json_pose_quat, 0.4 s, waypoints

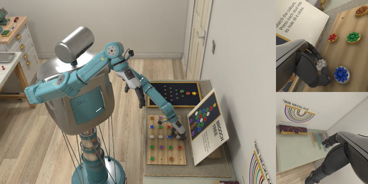R 505 56 621, 0 0 -100, 100 0 0, 96, tips 15 -12 123, 21 106 124, 4 106 125. L 460 425 16, 0 0 -100, -96 -27 0, 14, tips 17 -26 106, 17 -66 108, 6 -44 69. Base. Camera 1201 -436 1386, -61 45 -65, 61 79 -3
{"right": {"position": [0.505, 0.056, 0.621], "rotation": [0.001, -0.708, -0.707, 0.002], "gripper": 0.096, "thumb": [0.015, -0.012, 0.123], "index": [0.021, 0.106, 0.124], "middle": [0.004, 0.106, 0.125]}, "left": {"position": [0.460, 0.425, 0.016], "rotation": [0.002, 0.796, -0.605, 0.000], "gripper": 0.014, "thumb": [0.017, -0.026, 0.106], "index": [0.017, -0.066, 0.108], "middle": [0.006, -0.044, 0.069]}, "base": [0.000, 0.000, 0.000]}

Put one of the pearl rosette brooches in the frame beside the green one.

{"right": {"rotation": [0.000, -0.707, -0.707, 0.000]}, "left": {"position": [0.460, 0.426, 0.044], "rotation": [-0.002, 0.797, -0.604, -0.002], "gripper": 0.000, "thumb": [0.017, -0.030, 0.105], "index": [0.018, -0.060, 0.106], "middle": [0.006, -0.044, 0.065]}}
